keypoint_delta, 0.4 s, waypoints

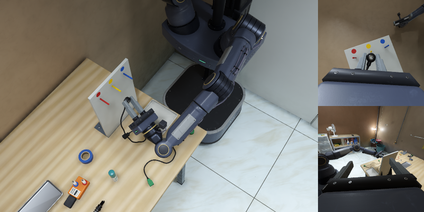R -160 835 1039, 32 19 -93, -92 -16 -35, 110. L -173 1042 602, -58 -45 68, 54 41 74, 27. Camera 2121, -5 87 49, 100 5 0

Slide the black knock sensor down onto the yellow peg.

R500500500500500500500500500 L501498500486490481514512520
